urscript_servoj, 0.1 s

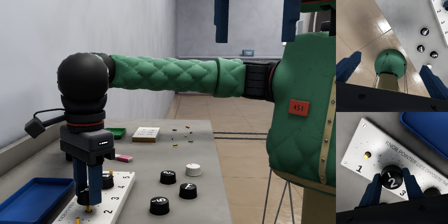R joints 95 34 -90 97 -86 92 -120, 806 -91 57, 0 0 -100, 5 -100 0, 38. L joints 103 38 -66 111 -68 115 -101, 630 121 337, 0 0 -100, 0 -100 0, 110. Torso joints 513. Camera 1068 437 315, -64 -75 -18, -76 65 1
servoj([1.6575, 0.6020, -1.5741, 1.6996, -1.5039, 1.6046, -2.0891]) # right
rq_move(166) # right
servoj([1.7936, 0.6705, -1.1516, 1.9297, -1.1881, 2.0132, -1.7597]) # left
rq_move(0) # left
set_torso([0.513])

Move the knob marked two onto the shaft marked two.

servoj([1.6529, 0.6023, -1.5759, 1.6999, -1.5077, 1.6015, -2.0967]) # right
rq_move(255) # right
